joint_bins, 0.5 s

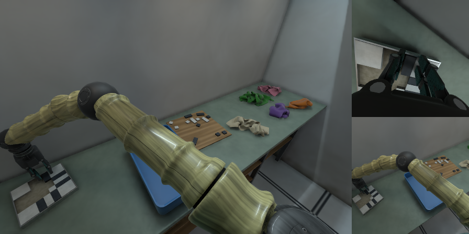R joints 103 -12 46 56 -49 -62 37, 855 240 41, 0 0 -100, 26 -97 0, 36. Torso joints 663. Base. Camera 122 -50 707, 66 -46 -60, -57 -82 0

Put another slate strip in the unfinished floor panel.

142 139 134 146 126 127 125 81 128 128 128 128
